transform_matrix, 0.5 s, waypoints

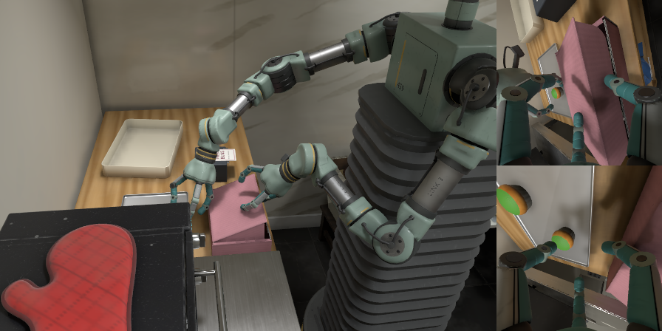R 675 -37 82, 36 35 -87, -84 53 -13, 77, tips 0 -47 147, 40 23 147, -40 23 146. L 496 -32 122, 57 -39 -72, -82 -23 -53, 83, tips 0 51 147, 42 -25 146, -41 -26 146. Base. Camera 666 939 870, -14 -82 -55, -99 15 3
right matrix: -0.413 -0.837 0.359 0.675 -0.772 0.531 0.349 -0.037 -0.483 -0.133 -0.866 0.082; gripper: 0.077; thumb: 0.000 -0.047 0.147; index: 0.040 0.023 0.147; middle: -0.040 0.023 0.146
left matrix: -0.038 -0.818 0.574 0.496 -0.891 -0.232 -0.390 -0.032 0.452 -0.526 -0.720 0.122; gripper: 0.083; thumb: 0.000 0.051 0.147; index: 0.042 -0.025 0.146; middle: -0.041 -0.026 0.146
base: 0.000 0.000 0.000

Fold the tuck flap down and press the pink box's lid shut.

right matrix: -0.418 -0.835 0.359 0.674 -0.770 0.535 0.348 -0.037 -0.483 -0.130 -0.866 0.081; gripper: 0.081; index: 0.044 0.028 0.146
left matrix: -0.112 -0.890 0.443 0.490 -0.881 -0.118 -0.459 -0.028 0.460 -0.441 -0.770 0.107; gripper: 0.067; thumb: 0.000 0.044 0.146; index: 0.034 -0.019 0.145; middle: -0.034 -0.019 0.145
base: 0.000 0.000 -0.001
